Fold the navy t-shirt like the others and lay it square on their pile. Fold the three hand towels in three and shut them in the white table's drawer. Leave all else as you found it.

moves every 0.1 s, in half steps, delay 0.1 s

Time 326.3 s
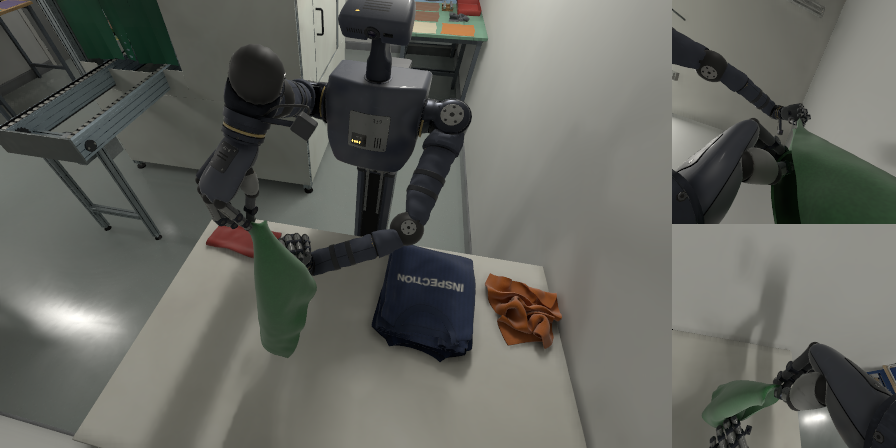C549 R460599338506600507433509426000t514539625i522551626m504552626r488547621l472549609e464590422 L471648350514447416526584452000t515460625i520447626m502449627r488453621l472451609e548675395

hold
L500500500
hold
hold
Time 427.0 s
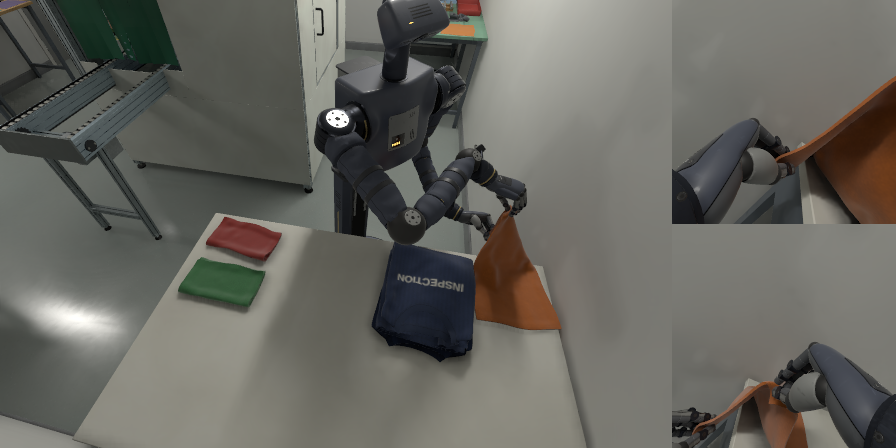C549 R635682420534593485584462462000t517538625i521554627m503552626r487547622l472549609e541652378 L641731430531521407405509470000t515462626i521448626m504450627r487453621l472451609e588703541

Li496520491
Li494519491m502509495
hold
hold
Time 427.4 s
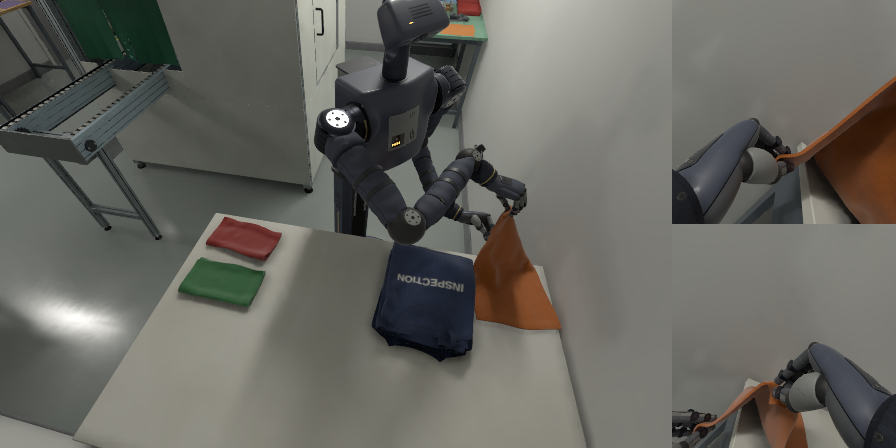C549 R635682420534593485584462462000t517538625i521554627m503552626r487547622l472549609e541652378 L641731430531521407405509470000t516459625i522448626m503454625r487453621l472451609e588703541

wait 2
L500498500502510494500
R499498497 L503498499505520486500
R499496494 L504496501507526483500
R498496492498500499500 L504494501507526483500
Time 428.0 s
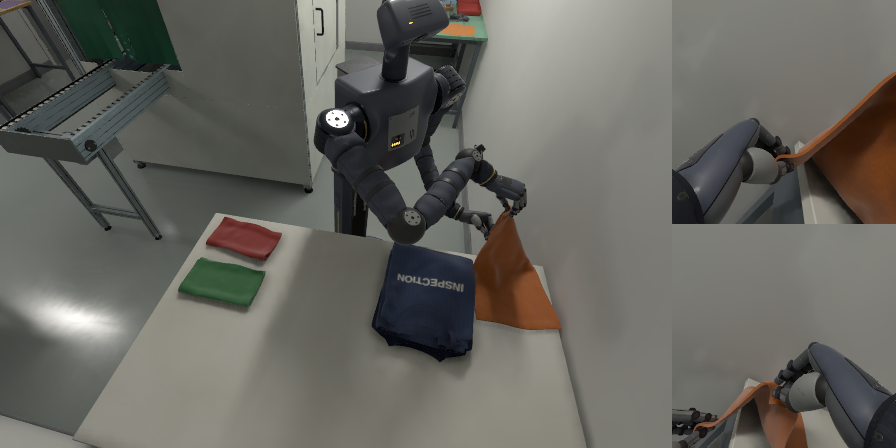C549 R635682420534593485584462461001t517538625i521554627m503552626r487547622l472549609e541652378 L641731430525521406404514477000t516458625i522448626m503454625r487453621l472451609e592702543

R497494491 L503490499507526483500
R497494491 L503488499507526483500
R496492488 L504486498505526482500
R496490485499500497500 L506486499505526482500
